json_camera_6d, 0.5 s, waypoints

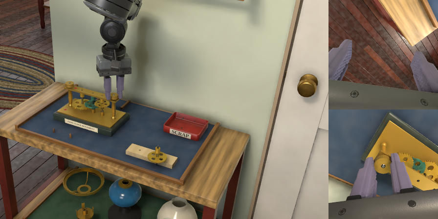R -154 -47 1265, -6 87 49, -94 11 -32, 26. L -547 -222 1338, 8 90 43, 31 39 -87, 94. Base. Camera 723, 6 -87 -50
{"right": {"position": [-0.154, -0.047, 1.265], "rotation": [0.332, 0.485, -0.809, -0.941, 0.113, -0.318], "gripper": 0.026}, "left": {"position": [-0.547, -0.222, 1.338], "rotation": [0.948, -0.201, 0.247, 0.309, 0.391, -0.867], "gripper": 0.094}, "base": [0.000, 0.000, 0.000]}

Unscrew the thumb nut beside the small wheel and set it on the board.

{"right": {"position": [-0.154, -0.047, 1.265], "rotation": [0.997, 0.076, -0.008, -0.045, 0.494, -0.868], "gripper": 0.000}, "left": {"position": [-0.547, -0.222, 1.338], "rotation": [0.948, -0.202, 0.247, 0.309, 0.391, -0.867], "gripper": 0.094}, "base": [0.000, 0.000, 0.000]}
